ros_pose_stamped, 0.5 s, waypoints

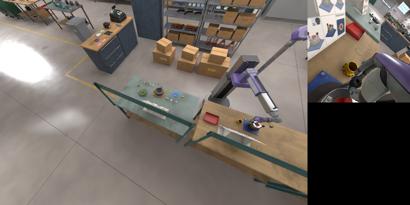R 726 38 141, 1 1 -100, -32 -95 -1, 29, tips 15 26 122, 24 70 123, 6 69 123, -9 32 79, -18 32 70. Base. Camera 1362 -1116 1626, -45 -16 -88, -17 98 -9
pose: {position: {x: 0.7265, y: 0.0379, z: 0.1413}, orientation: {x: -0.987, y: 0.163, z: -0.005, w: 0.004}}
gripper: {position: 0.0286}
thumb: {thumb_x: 0.0153, thumb_y: 0.0259, thumb_z: 0.1220}
index: {index_x: 0.0242, index_y: 0.0702, index_z: 0.1227}
middle: {middle_x: 0.0061, middle_y: 0.0687, middle_z: 0.1227}
ring: {ring_x: -0.0089, ring_y: 0.0315, ring_z: 0.0785}
little: {little_x: -0.0184, little_y: 0.0320, little_z: 0.0700}
base: {forward: 0.0000, left: 0.0000, turn_left: 0.000}

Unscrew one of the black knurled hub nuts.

pose: {position: {x: 0.7273, y: 0.0373, z: 0.1420}, orientation: {x: -0.959, y: 0.282, z: 0.001, w: -0.003}}
gripper: {position: 0.0239}
thumb: {thumb_x: 0.0151, thumb_y: 0.0262, thumb_z: 0.1221}
index: {index_x: 0.0242, index_y: 0.0642, index_z: 0.1237}
middle: {middle_x: 0.0071, middle_y: 0.0664, middle_z: 0.1228}
ring: {ring_x: -0.0092, ring_y: 0.0315, ring_z: 0.0775}
little: {little_x: -0.0180, little_y: 0.0320, little_z: 0.0697}
base: {forward: 0.0000, left: -0.0001, turn_left: 0.000}
